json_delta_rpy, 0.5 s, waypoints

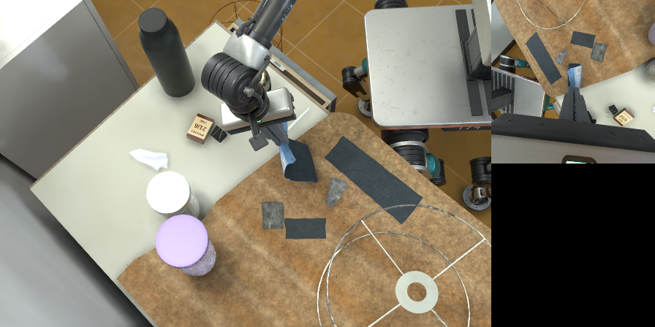R 508 310 172, -27 -2 -96, 96 9 -27, 2. Camera 493 739 1209, 8 -34 -94, -100 0 -9

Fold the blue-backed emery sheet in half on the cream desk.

{"arm": {"position": {"x": 15.7, "y": 1.8, "z": -51.5}, "rotation": {"roll": 0.6, "pitch": -10.4, "yaw": 0.0}, "grip": 0.03}}
